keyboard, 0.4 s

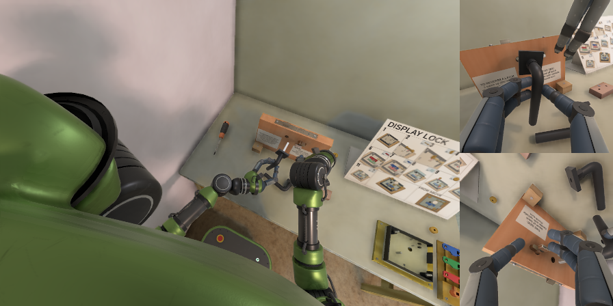R 307 646 334, 13 83 54, -92 31 -25, 36, tips 0 -27 145, 12 26 146, -12 26 146. L 177 697 325, 74 8 67, 64 24 -73, 11, tips 0 15 144, 12 -13 147, -12 -13 146. Base. Camera 825, 0 88 48, 100 0 0

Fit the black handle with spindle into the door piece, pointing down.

R> d4 f10 w3 k1 q2 l2 L> d7 w14 k6 q1 l3 x11 thumb 0 1 1 middle 0 1 -1
